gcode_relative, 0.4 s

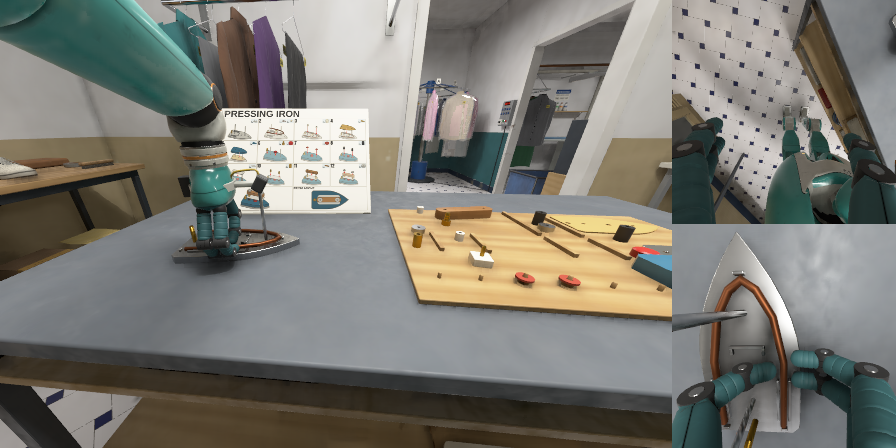R 528 -231 15, 1 -6 -100, -71 71 -5, 13, tips 0 -16 129, 12 14 131, -12 14 130. L 338 155 307, 0 0 -100, 0 -100 0, 126, tips 0 75 145, 12 -74 147, -12 -74 147. Base. Head -52 23. Camera 165 -73 212, 57 -72 -39, -78 -62 0

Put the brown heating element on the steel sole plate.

T1 G91 G1 X-0.1 Y0.2 Z3.9 A0.0 B0.0 C0.0 S18.0
